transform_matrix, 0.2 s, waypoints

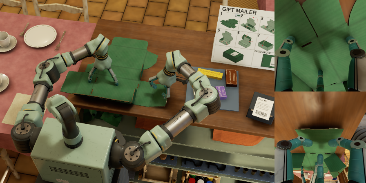R 525 -243 56, 1 24 -97, -86 50 12, 46, tips 0 -31 132, 27 16 132, -27 16 132. L 592 65 14, 0 0 -100, 100 5 0, 142, tips 0 83 147, 71 -41 147, -71 -40 147. Base. Camera -640 -411 1555, 60 15 -79, 21 -98 -3
right matrix: -0.517 -0.856 0.006 0.525 -0.830 0.503 0.239 -0.243 -0.208 0.118 -0.971 0.056; gripper: 0.046; thumb: 0.000 -0.031 0.132; index: 0.027 0.016 0.132; middle: -0.027 0.016 0.132
left matrix: -0.047 0.999 -0.004 0.592 0.999 0.047 0.000 0.065 0.000 -0.004 -1.000 0.014; gripper: 0.142; thumb: 0.000 0.083 0.147; index: 0.071 -0.041 0.147; middle: -0.071 -0.040 0.147
base: 0.000 0.000 0.000

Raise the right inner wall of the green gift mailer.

right matrix: -0.501 -0.866 -0.005 0.529 -0.840 0.484 0.244 -0.241 -0.208 0.126 -0.970 0.048; gripper: 0.048; thumb: 0.000 -0.030 0.133; index: 0.029 0.017 0.134
left matrix: -0.043 0.999 -0.022 0.592 0.998 0.044 0.040 0.065 0.041 -0.021 -0.999 -0.014; gripper: 0.133; thumb: 0.000 0.077 0.149; index: 0.062 -0.036 0.150; middle: -0.066 -0.027 0.150
base: 0.000 0.000 0.001
